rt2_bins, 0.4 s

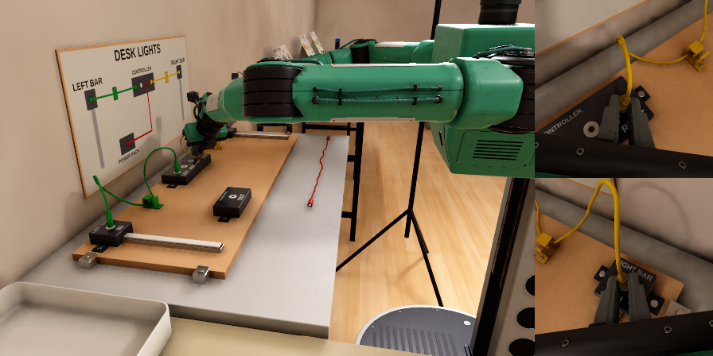R 783 -381 63, 55 45 -70, 63 -78 -1, 10. L 777 -63 63, 49 -50 -71, -72 -70 -1, 10. Base. Camera 331 992 425, 20 -91 -37, -98 -22 -1

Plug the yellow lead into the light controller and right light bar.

0 127 128 128 128 129 128 194 128 128 128 127 127 128 194 128 128 128
